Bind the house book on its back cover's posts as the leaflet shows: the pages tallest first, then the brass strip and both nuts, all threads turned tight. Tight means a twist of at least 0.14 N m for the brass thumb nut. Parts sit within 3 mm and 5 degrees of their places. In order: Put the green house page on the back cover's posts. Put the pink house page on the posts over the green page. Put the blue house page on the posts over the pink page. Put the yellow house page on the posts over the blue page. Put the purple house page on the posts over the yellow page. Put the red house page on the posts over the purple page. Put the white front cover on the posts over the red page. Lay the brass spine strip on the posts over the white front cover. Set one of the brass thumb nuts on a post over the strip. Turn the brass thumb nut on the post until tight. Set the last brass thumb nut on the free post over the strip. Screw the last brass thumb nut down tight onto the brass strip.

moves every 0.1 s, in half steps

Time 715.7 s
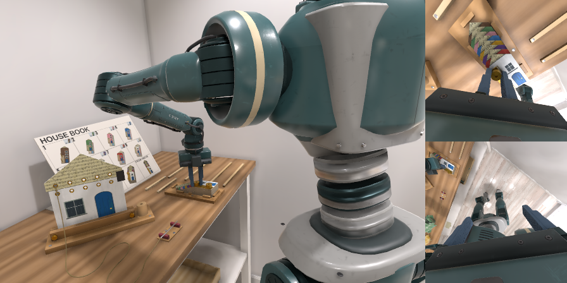C516 R572493431499600500594500534110e648441426 L479601451500600500598500519021e442511397

L500500500498522501500
hold
hold
L500500500500522500500
L500500500500542500500
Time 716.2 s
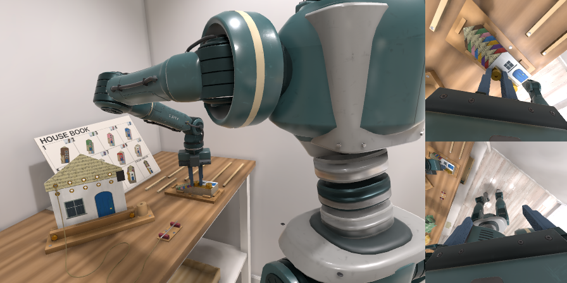C516 R572493431499600500594500534110e648441426 L479601451500600500600500504021e442510397

L502500499498532501500
hold
hold
L500502500500522500500
L500500500500540500500
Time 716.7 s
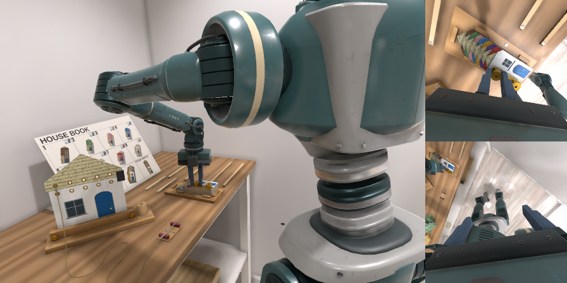C516 R572493431499600500594500534110e648441426 L479601451500600500599500484021e442510397

L500500500500532500500
hold
hold
hold
L500500500500522500500
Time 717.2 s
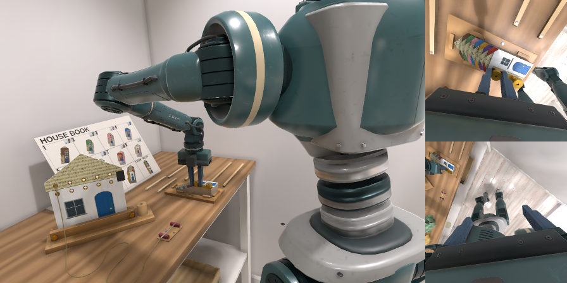C516 R572493431499600500594500534110e648441426 L479601451500600500596500473021e442510397

L500500500500540500500
L502500499498530501500
L502500499498512501500
hold
hold
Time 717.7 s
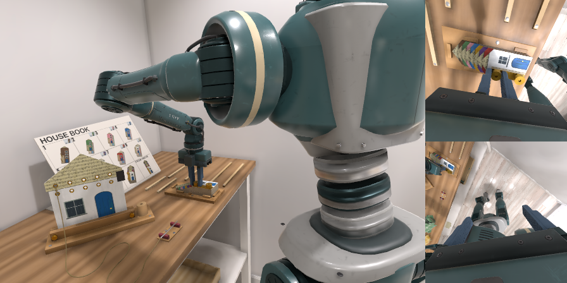C516 R572493431499600500594500534110e648441426 L479601451500600500590500456021e442510398

L500500500500500500510
L500502500500500500507
hold
L500502500
hold
hold
